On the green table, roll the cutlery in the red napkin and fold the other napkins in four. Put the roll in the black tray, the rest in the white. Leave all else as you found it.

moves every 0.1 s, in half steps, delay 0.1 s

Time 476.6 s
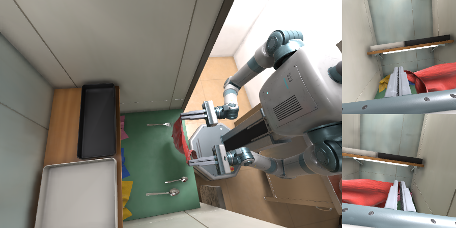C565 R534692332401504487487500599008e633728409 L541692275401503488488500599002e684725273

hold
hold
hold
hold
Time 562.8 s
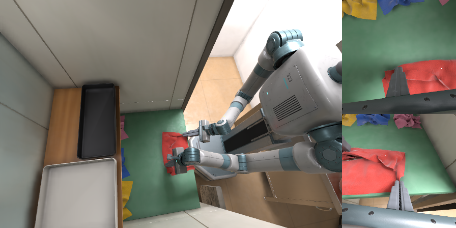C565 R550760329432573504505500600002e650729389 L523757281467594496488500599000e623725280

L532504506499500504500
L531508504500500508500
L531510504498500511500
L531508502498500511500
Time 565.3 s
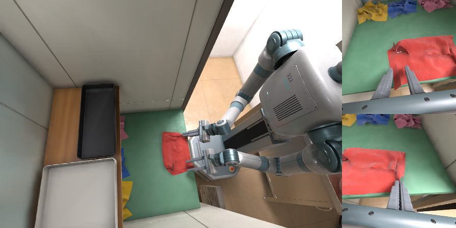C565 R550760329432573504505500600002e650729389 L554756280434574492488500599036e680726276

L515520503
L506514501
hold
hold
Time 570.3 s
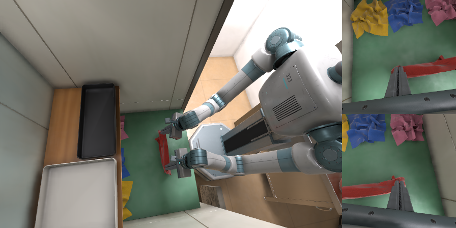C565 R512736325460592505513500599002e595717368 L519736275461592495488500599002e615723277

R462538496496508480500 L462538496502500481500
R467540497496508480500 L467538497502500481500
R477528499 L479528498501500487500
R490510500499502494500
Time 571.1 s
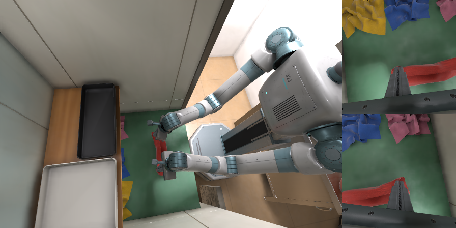C565 R503744323475597505519500598002e586711363 L510744274475597497488500599002e603717276

hold
L500498500
R502498502 L500498500
hold
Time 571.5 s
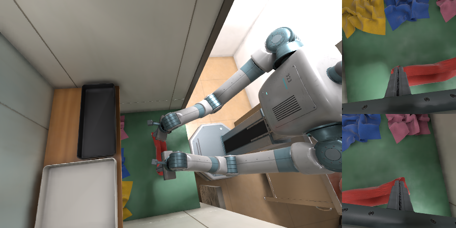C565 R503744323475597505519500598002e586711363 L509745274475597497488500599002e603717276

L500498502
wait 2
R494516499499502494500 L494514499501500494500
R487534499498504488500 L485532499501500487500
R481546498497506484500 L481546498503500483500
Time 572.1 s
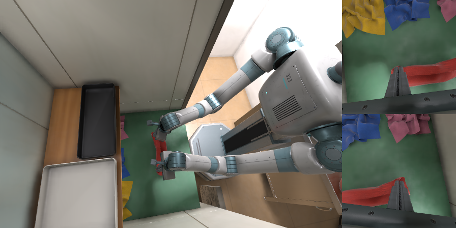C565 R503746323477597504519500598002e586711363 L509746274477597497487500599002e602717276

R481548498497506484500 L484550499503500485500
R486548501497504486500 L487548499503500487500
R492542500496502491500 L492542500502500489500
R498528500 L496526501
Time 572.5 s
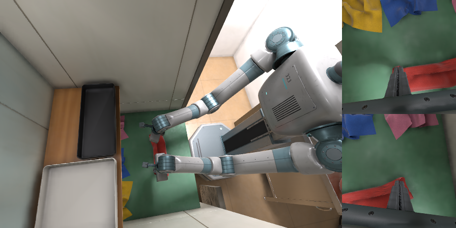C565 R499755323487599503522499597002e581707361 L505755273487599499487499599002e597714276

R500512500 L500512502
R502502502500500500500
R502498502
hold
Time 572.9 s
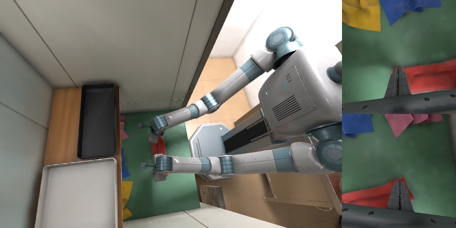C565 R499758323489599502522500597002e581707361 L505758273488599499487500599002e595713276

hold
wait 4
R500498502500500500510 L502498502500500500510
R500500500500500500514 L500498502500500500514
R496496501 L498496500
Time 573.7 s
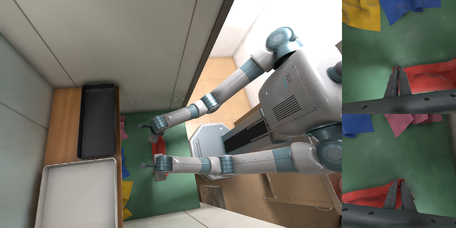C565 R499758323489599503522500597016e580707361 L505758273488599499487500599016e595713276

R494492499500500500504 L494492499500500500504
R490484500500502502500 L489486498500498500500
R488480501500504502504 L487478499498496502504
R486476501500504502500 L485474499498494502500
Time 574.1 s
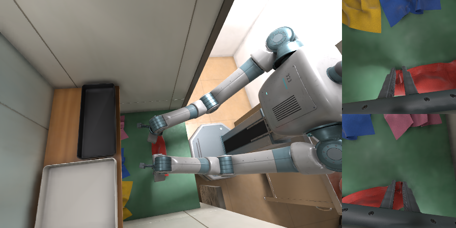C565 R497757323488599503523500597024e579705361 L503757273489599499487500599024e594712275

R486474501500506502504 L487472499498492502505
R491474504498512502500 L491476498502484502500
R497478505496520503505 L499478496502476502504
R504482507496524501500 L507482494504468501500
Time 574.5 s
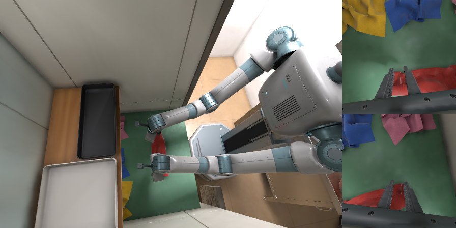C565 R494753323487599503528501596033e577704360 L501753273487599498480499598033e591710276

R508486509496526501505e499500504 L511484494504466501505
R510486510496526501500e498502509 L511486496504466501500
R510486510496526501504e501502506 L511486496502466502504
R510486508496526501500e499502506 L513486495504466501500
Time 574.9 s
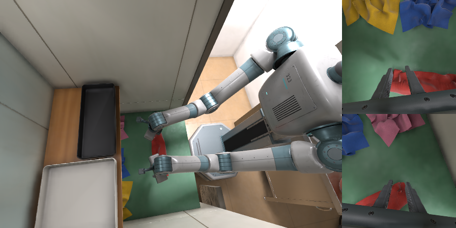C565 R496750324487599503544503590042e578704360 L502750272487599498460496591042e592710279

R510486508496526501505e496502511 L513486495504466501505
R512486508496526501500e498502511 L513486495504468499500
R512486508496526501504 L513486495504468499505
R510488508496526501500 L513486495504466501500
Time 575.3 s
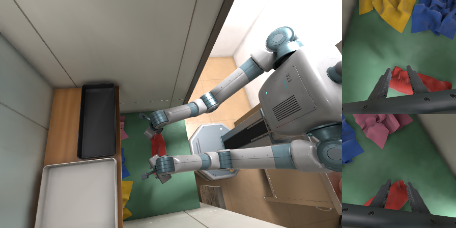C565 R497748325487599502558506581051e578705361 L504748270487599498441494581052e592710283

R510488508496526501505e502502502 L513488495504466501504
R512488508496526501500e502504502 L513488495502466502500
R512488508494526501500e504504501 L513490495504466499503
R514494507494526501500e505506505 L516494499506466501500
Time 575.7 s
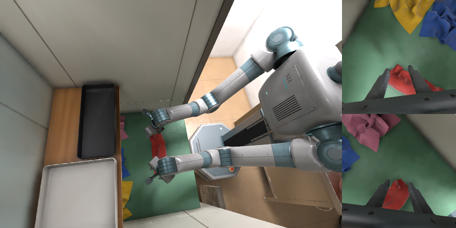C565 R499746327487599502570508571056e580706361 L506746269487599498426491566059e593710287

R514496507492526502505e505508513 L516496499509466502500e506504507
R516502507492526502500e511512512 L518500500511466502500e513510493
R517502505492526502503e515512505 L518502500511466502505e514512487
R517504503492526502500e516512507 L518504500511466502500e513510495
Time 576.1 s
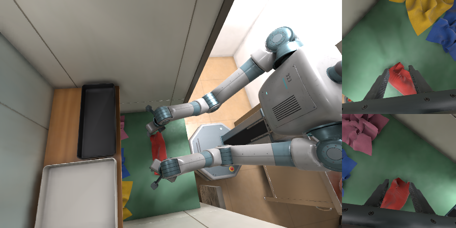C565 R501746328486599499581512557064e582708363 L509746269486599501413487548064e595711288

R517504503492526502500e513512514 L518504500511466504500e516510497
R518506506492526502500e515514515 L519502502511466504500e517512494
R518504506493526504505e515514513 L519502502511466504505e518512490
R517502505493528504500e518512508 L519504502513466501500e518510498
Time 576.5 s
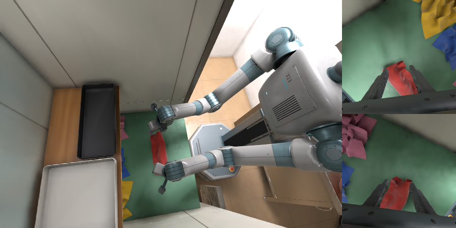C565 R504747328484599497589515543069e585711365 L512747269483599504405483527069e598714288

R517502503492528502500e517512511 L519504502513464501500e516510499
R517504505490526502500e516512509 L517504503513464503500e520510496
R515504505490526502505e517512511 L518504500511466504505e522514489
R517504505492526502500e520512508 L516504501511466504500e524514487
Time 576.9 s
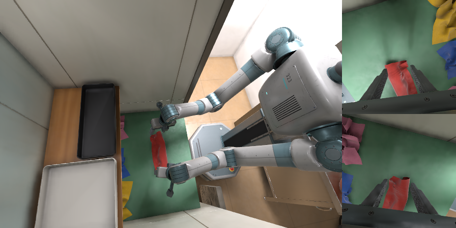C565 R507748329482598495595519526074e589714367 L515748269481598508402480504074e602716287

R515502505493526504500e515510511 L516502501511468502500e521512485
R513502503e508508511 L513502501508478500500e514508489
R507500503498508500500
hold
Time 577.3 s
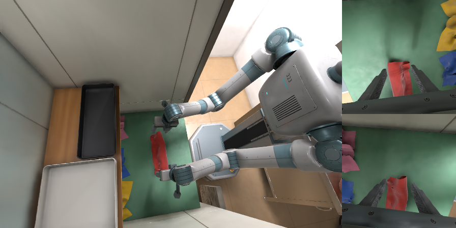C565 R509749329480598494597521512074e593716369 L518748269478597510403479485074e606718285

hold
hold
R495502495500500500481 L495502503500500500482
R487508488498500500463 L485506507500500500463
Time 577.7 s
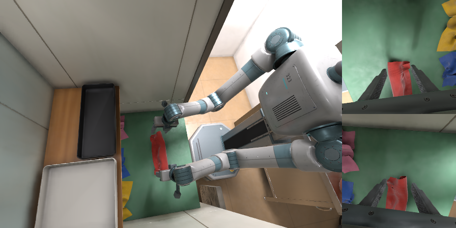C565 R509749329480598494597521511069e593716369 L518749269478597510403480485074e607718285

R483512485498500498500 L480510510
R482512483498500498481 L478510511500500500460
R483510485 L478510511500500500460
R483510485500500500482 L478510511500500500460
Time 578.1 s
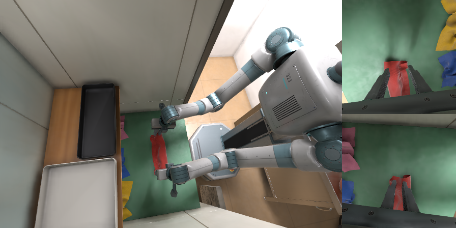C565 R506751327481598493597520511018e590715367 L514751271478597510403480485041e605717285

R481510486500500500500 L480510510500500498466
R483512485498500498500 L480512510
R487520488498500498500 L485518507
R496528491500500498500 L493528506500500498500
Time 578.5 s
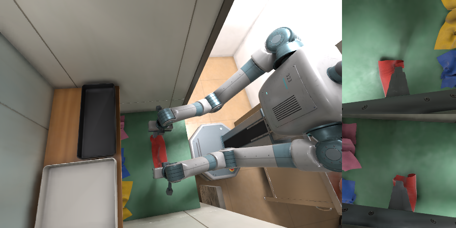C565 R502753324482598492598519511000e588712365 L509753273480597510403481485000e601716286

R501534494 L499534504
R501534494500500498500 L499534504
R489524496498500502500 L488524501
R475510497499500504500 L475512499500500502500
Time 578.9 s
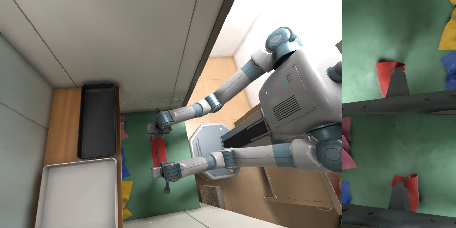C565 R501760322483598492598518511000e588712364 L509759273481598510403482485000e602716286

R467502497500500508500 L467502497499500506500
R465500497500500508500 L466502495499500506500
R467500497499500513500 L466498495498498511500
R467496497497500515500 L466496495499498513500
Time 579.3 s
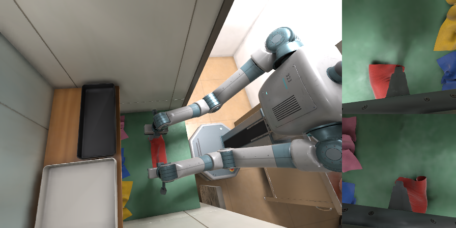C565 R495761322479597492597522511000e585711364 L503761273478597510403480485000e599714285

R467496497497500517500 L467496497499498513500
R469492496497502517510e494500509 L469492496499498513510
R482480500498502511507 L481480496498500509507
R495466505499500506504 L495466495499500506500
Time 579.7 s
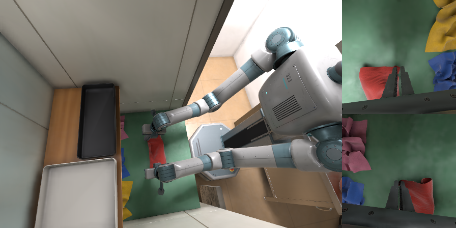C565 R489760321470595491594531510010e585711365 L496760272471595509405472484010e597713285

R506454509 L505454495
R513456512500500500518 L511454496500500500520
R525466513501500496500 L526464499500500498500
R540480516502500491513 L543478499501500494533
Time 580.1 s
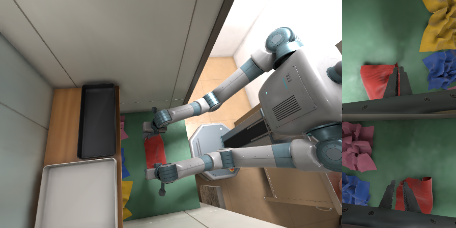C565 R490753322468594491594532510023e585711366 L497753271469595509406471484021e597713285

R551488518502500489500 L557488500500500492500e522512495
R555490519502500489513 L561490499502502491514
R555490519504500489500 L561492499502502491500
R555490517504500489513 L559492500502502491514
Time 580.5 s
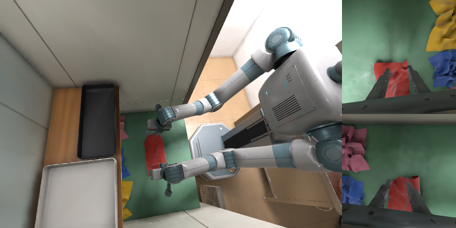C565 R499751325474596492596527511049e588713367 L507750271473596509404475485052e601715285

R555490517504500489500 L559492500500500492500
R551490518502500489500e512510508 L555490501500500492500
R535492513 L541494502
R520496508501500496500
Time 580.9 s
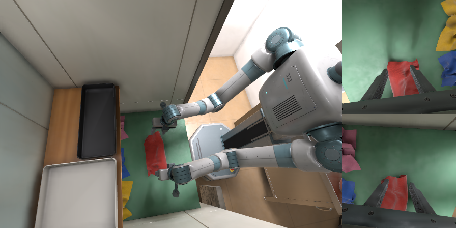C565 R508749328480598493597521511062e592715367 L517749270478597510403480485066e606718286

hold
hold
R500498500
hold
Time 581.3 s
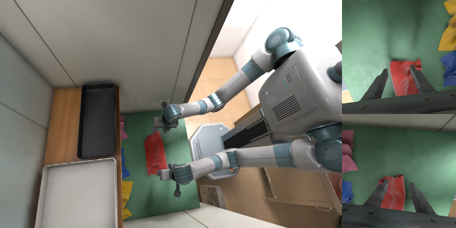C565 R509749329481598494598519511062e592716368 L518749270479597510403481485066e607718286

hold
R498510500501500496500 L500508500497502495503
R494522501500498492497 L498520500494502491506
R492532500502498489500 L496528501494502489500
R492532502502500489500 L494530501494500489500
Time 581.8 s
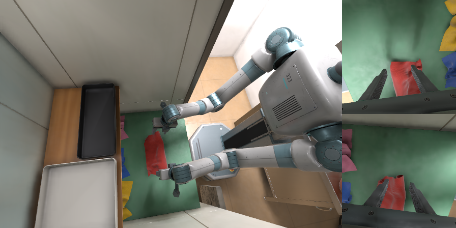C565 R509751329484599494598517511060e591715367 L518751270482598509402483486072e606718285

R496530501 L496530503494500491500
R498530500501500496500 L500530502494500493500
R502532502503500495500 L502532502494500493500
R502530502503500495500 L502528502495500495500
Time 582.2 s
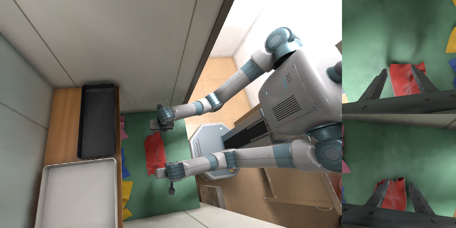C565 R507757329489599495599511512059e589714367 L517757270488599505402489487072e604717285

R500520500 L500520502497500496500
R500508500
hold
hold
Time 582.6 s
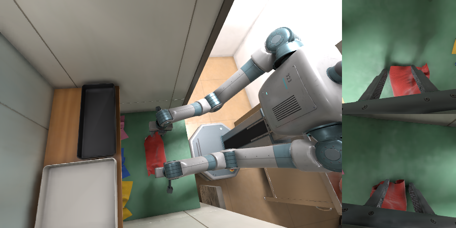C565 R507761329492600497599509512059e588713366 L517761271491600503401491487072e604717285

R502498502500500500496 L502498500500500500496
hold
R502498500500500500496 L502498500500500500496
R502498500500500500497
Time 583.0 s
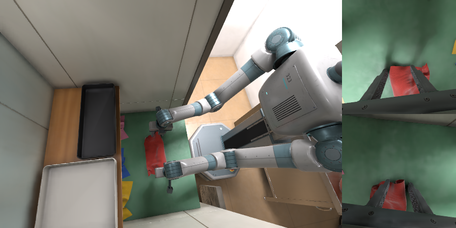C565 R507761329492600497599509512055e588713366 L517761270491600503401491487068e603717285

R502498500500500500496 L502498502500500500496
R502498502500500500496
R502498502500500500496 L502500502500500500496
R502498502500500500496
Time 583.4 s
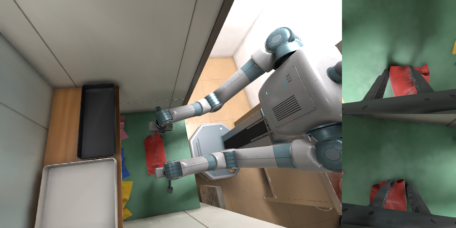C565 R507761328492600497599509512048e588713366 L517761270491600503401491487060e603717285

L502498502500500500496
hold
hold
hold
hold
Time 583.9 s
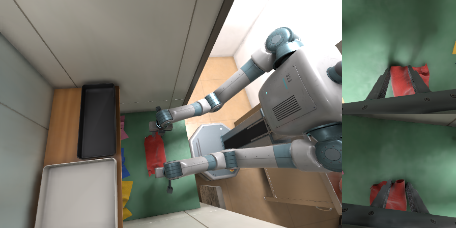C565 R507761329492600497599509512044e588713366 L517761271491600503401491487052e604717285

hold
hold
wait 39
R502498500500500500496 L502498502500500500496
hold
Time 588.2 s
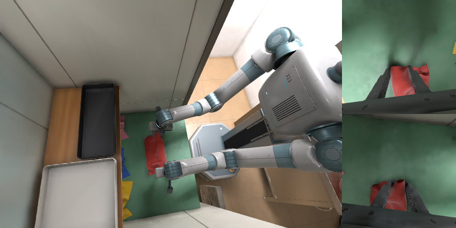C565 R507761329492600497599509512043e588713366 L517761271491600503401491487052e603717285

R502498500500500500497 L502498502500500500496
L502500502500500500496
L502498502500500500496
L502498500500500500497
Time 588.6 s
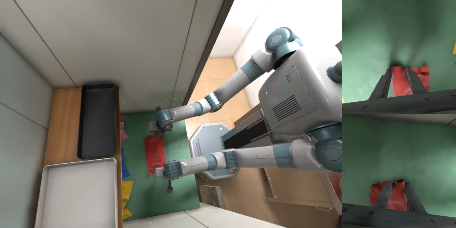C565 R507762328492600497599508512037e588713366 L517761271491600503401492487043e604717285

hold
hold
R502498500500500500496 L500498502500500502496
hold
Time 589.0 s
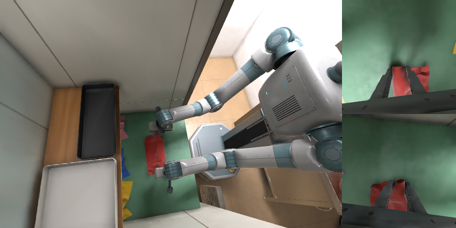C565 R507762328492600497599508512037e588713366 L517761271491600503401492487037e603717285

R502498500500500500496 L502500502500500500496
hold
L502498502498500500497
hold
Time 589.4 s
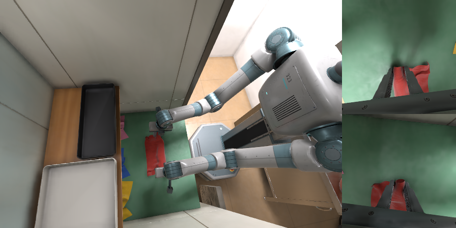C565 R507762328492600497599508512029e588713366 L517762271491600503401491487030e604717285

L502498502
hold
R502498502500500500496 L502498500500500500496
hold
